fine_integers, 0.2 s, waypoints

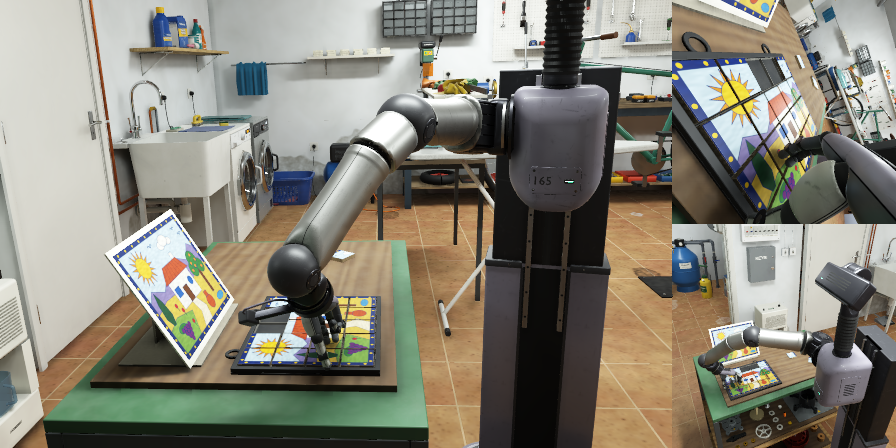R 453 -326 839, -10 21 -97, -97 -25 4, 63, tips 13 2 105, 20 77 106, 6 77 105, -8 34 55. Base. Camera 1198 -40 1266, -91 -32 -27, -33 94 -4
45333,-32618,83937,-23764,18578,3192,6302,1271,168,10482,2019,7736,10571,565,7725,10541,-809,3391,5467,0,0,0

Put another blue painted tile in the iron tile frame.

45222,-32682,85093,-23765,18577,3191,6347,1279,79,10480,2016,7757,10569,560,7746,10542,-809,3398,5491,-15,-6,-1
